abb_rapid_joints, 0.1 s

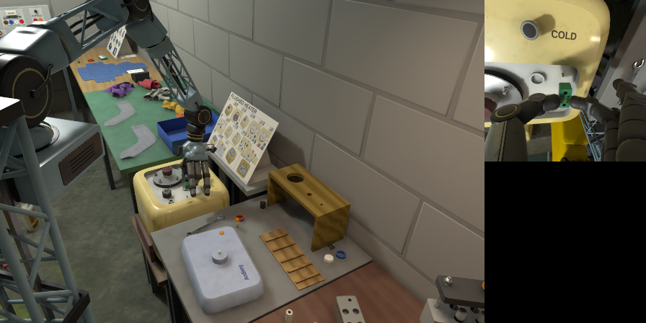R joints -3 75 -21 89 34 40 99, 640 -177 65, -29 8 -95, -69 -71 15, 14, tips 0 -20 158, 30 95 176, 0 17 161, -30 102 174. Torso joints 823. Camera -456 -644 878, 83 19 -52, 23 -97 0
MoveAbsJ [-2.6,75.1,-21.2,89.0,34.0,40.4,99.0], vmax, fine, tool0;
g_MoveTo 13.6;
Set_thumb [0.0,-20.3,158.0];
Set_index [30.3,94.7,176.4];
Set_middle [0.0,16.6,160.6];
Set_ring [-30.3,101.5,174.2];
Set_torso [822.7];

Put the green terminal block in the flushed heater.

MoveAbsJ [-2.7,76.0,-21.3,88.4,34.4,40.0,99.9], vmax, fine, tool0;
g_MoveTo 0.0;
Set_thumb [0.0,-15.3,155.6];
Set_index [30.3,94.8,176.2];
Set_middle [0.0,7.5,156.2];
Set_ring [-30.3,107.5,169.7];
